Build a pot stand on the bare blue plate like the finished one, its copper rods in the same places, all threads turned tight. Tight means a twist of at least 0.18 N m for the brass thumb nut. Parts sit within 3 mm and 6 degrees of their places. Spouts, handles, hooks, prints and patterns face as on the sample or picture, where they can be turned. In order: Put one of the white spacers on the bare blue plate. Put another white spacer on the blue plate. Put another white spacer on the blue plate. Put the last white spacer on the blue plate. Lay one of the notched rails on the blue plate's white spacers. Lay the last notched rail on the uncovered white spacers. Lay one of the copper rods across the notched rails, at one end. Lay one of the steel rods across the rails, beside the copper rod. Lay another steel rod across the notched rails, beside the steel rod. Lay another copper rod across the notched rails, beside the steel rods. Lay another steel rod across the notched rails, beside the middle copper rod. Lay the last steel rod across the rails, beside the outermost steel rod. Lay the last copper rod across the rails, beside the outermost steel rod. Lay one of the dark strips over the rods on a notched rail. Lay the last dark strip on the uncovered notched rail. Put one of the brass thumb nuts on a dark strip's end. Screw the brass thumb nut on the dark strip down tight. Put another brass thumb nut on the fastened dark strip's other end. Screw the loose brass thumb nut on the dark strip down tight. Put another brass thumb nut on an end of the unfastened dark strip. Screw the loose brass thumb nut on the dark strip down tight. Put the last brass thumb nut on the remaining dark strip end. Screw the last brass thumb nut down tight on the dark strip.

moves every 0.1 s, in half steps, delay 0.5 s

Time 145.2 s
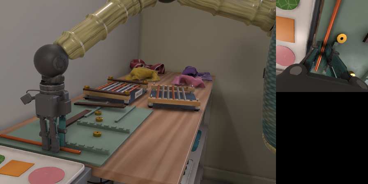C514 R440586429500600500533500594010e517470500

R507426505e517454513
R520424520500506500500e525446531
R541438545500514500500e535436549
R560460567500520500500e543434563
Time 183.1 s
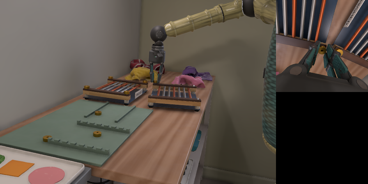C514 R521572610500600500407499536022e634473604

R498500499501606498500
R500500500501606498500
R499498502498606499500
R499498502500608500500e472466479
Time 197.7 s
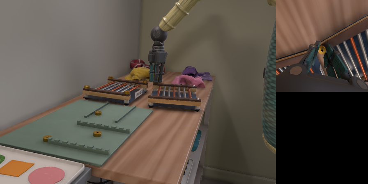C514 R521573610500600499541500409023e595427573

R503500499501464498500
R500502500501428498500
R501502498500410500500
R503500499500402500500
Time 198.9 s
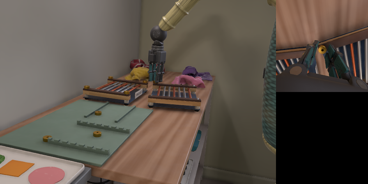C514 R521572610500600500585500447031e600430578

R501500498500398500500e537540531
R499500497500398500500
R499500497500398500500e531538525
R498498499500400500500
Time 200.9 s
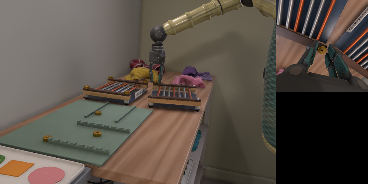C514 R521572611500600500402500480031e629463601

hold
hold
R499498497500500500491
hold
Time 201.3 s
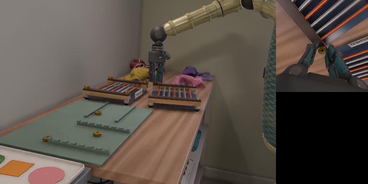C514 R521573611500600500413500450022e631466602

hold
R499498497500544500500
R499498497500588500500e491486495
R499498497500602500500
R499498497500602500500e490480492
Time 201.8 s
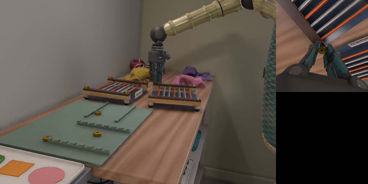C514 R521573611500600500413500450022e631466602

R499498497501602498500
R499498497501602498500e488478491
R498496499501602498500
R498496499500602500500e485476490
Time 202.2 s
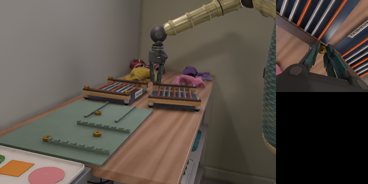C514 R521573611500600500400500500022e629463601

R498496499500602500500
R498496499500602500500e481472487
R498496499500602500500
R498496499500602500500e476472485
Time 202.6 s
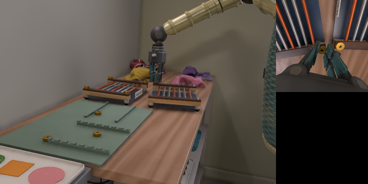C514 R521573610500600500429500570022e627458599

R498496499500602500500
R498496499500602500500e474466479
R498496499500602500500
R497496501500602500500e470466476
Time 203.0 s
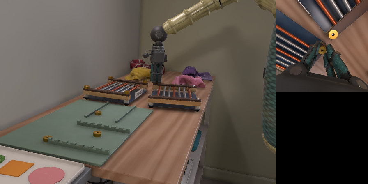C514 R521573610500600500499500600022e623452596

R497496501500602500500
R497496501500602500500e464464471
R497496501500602500500
R497494501500602500500e458462465
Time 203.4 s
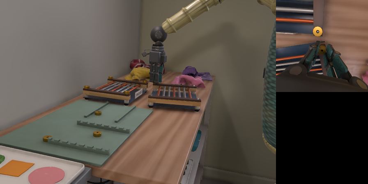C514 R521573610500600500569500572022e617444592

R497494501500602500500
R497494501502602501500e451464458
R497494501503602499500
R497494501501602498500e447468454
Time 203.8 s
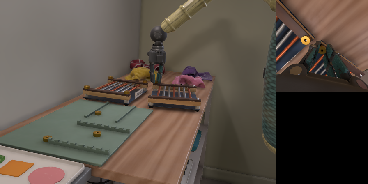C514 R521573610500600500600500503022e609437585

R497494501501602498500
R497494501501602498500e444474451
R497492501501602498500
R497492501502596501510
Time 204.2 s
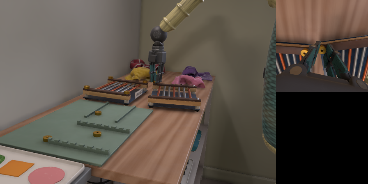C514 R521573610500600499573500432021e599430577

R497492501502558501500
R497492501501514498500e479494482
R502500501501466498500e499502502
R502504501500428500500
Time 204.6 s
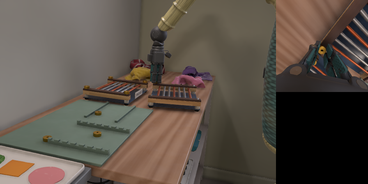C514 R521573610500600499504499400021e587425567

R503502499500408500500
R501500498500402500500e552518543
R499500497501400498500
R500500500500398500500e555524546
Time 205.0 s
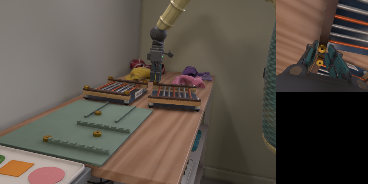C514 R521572610500600500489500401032e583423563

R501500498500398500500e558528550
R501500498500400500500
R501500498500400500500e550534542
R499500497500398500500
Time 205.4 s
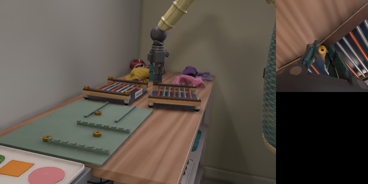C514 R521573610500600500558500419032e593427571

R501500498500398500500e545538538
R500498500500398500500
R500500500500398500500e541540532
R499500497500400500500
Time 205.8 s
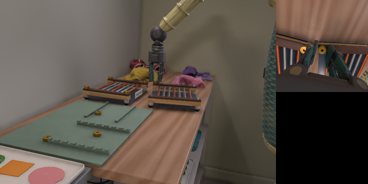C514 R521573610500600500597500474032e602431579

R499500497500400500500e533538527
R499498497500398500500
R501500498500398500500e528536521
R501500498500398500500
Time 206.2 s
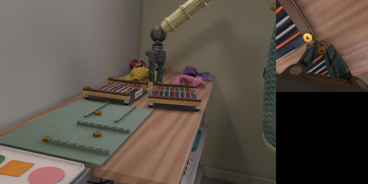C514 R521572611500600500582500558032e614441589

R501500498500398500500e523532517
R499498497500398500500
R501500498500398500500e520532516
R500500500500398500500
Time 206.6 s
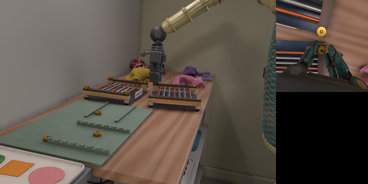C514 R521572610500600500518500598032e621449595

R500500500500398500500
R499500497500398500500e515524510
R499498497500400500500
R501500498500400500500e514524509
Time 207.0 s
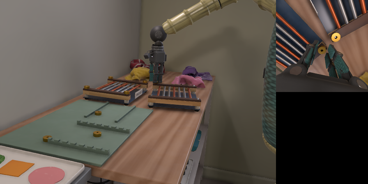C514 R521572610500600500444500583032e625456598

R501500498500398500500
R501498498500398500483
R499498497500428500500e509516505
R499500497500472500500
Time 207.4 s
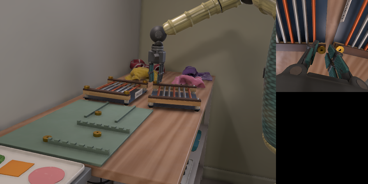C514 R521572610500600500402500519032e628461600

hold
hold
R500500500500502500492
hold
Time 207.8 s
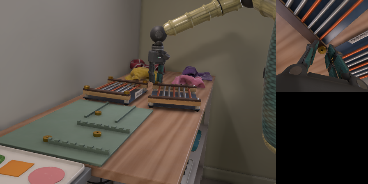C514 R521572610500600500412500452022e630465602

hold
R500500500500544500500
R500500500500586500500
R498500499500602500500e491484495
R498500499500604500500
R500500500500604500500
R500500500500604500500e488478491
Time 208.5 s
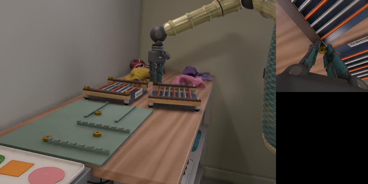C514 R521572610500600500407500462021e630464602

R500500500500602500500
R500500500500602500500e485474488
R500500500500604500500e483474487
R498500499500602500500e481474487
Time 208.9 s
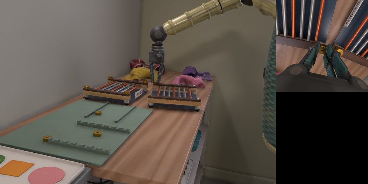C514 R521572610500600500408500539021e627460600

R498500499500602500500
R500500500500604500500e477470483
R500500500501604498500
R500498500501602498500e473468481
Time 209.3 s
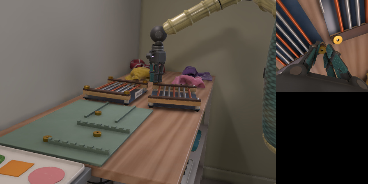C514 R521573610500600500462500593021e624454597

R498498499500602500500
R498498499500602500500
R498498499500602500500e462464471
R498498499501600498500
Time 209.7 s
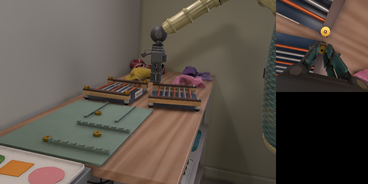C514 R521573610500600500539500592021e619447593

R499498502500584500500e466472472
R497498501500568500500
R499498502501560498500e474480479
R497498501501558498500
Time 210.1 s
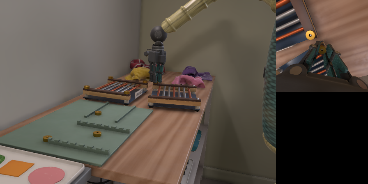C514 R521573610499600500593501538021e612440588

R497496501500558500500
R497496501500558500500
R497496501501558498500e470482476
R497496501501558498500
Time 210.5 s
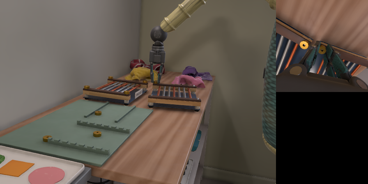C514 R521573610500600500598500482021e606434583

R497496501500558500500
R497496501500558500500
R497496501501558498500e469486474
R497496501501558498500
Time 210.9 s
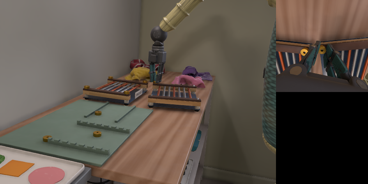C514 R521573610500600500581500441021e600430578

R497496501500558500500
R497496501502552501500
R497496501503532499500
hold
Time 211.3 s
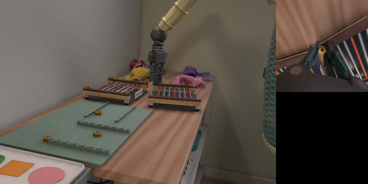C514 R521573610500600499547500412021e593427572

hold
R500500500500500500500
hold
hold
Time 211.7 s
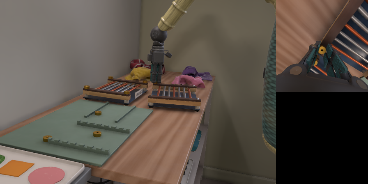C514 R521573610500600500513500401021e587424567

hold
R500500500500500500500
hold
hold
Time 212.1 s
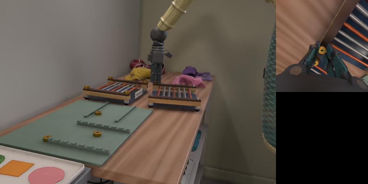C514 R521573610500600500511500401021e586424566

hold
R500500500500498500510
R500498500
R497496501500490500500
R498496499500454500500
R501498498500416500500e544514538
R503500499500400500500e555522546
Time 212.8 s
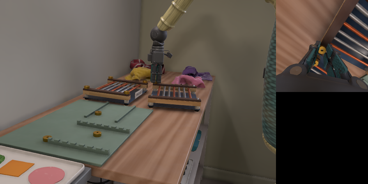C514 R521573610500600500511500401021e586424566

R500502500500398500500e555528546
R498502499500396500500
R499498497500396500500e554532544
R501498498500398500500
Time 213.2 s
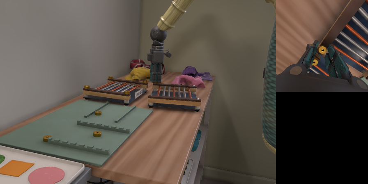C514 R521572610500600500535500406031e591426570

R501500498500400500500e547536539
R501502498500398500500
R501500498500398500500e542538535
R499498497500398500500
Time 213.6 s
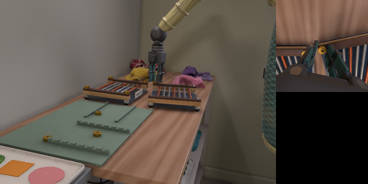C514 R521573611500600500591500459031e603432580

R499500497500404500483e534538528
R501500498500442500500
R500500500500480500500
hold
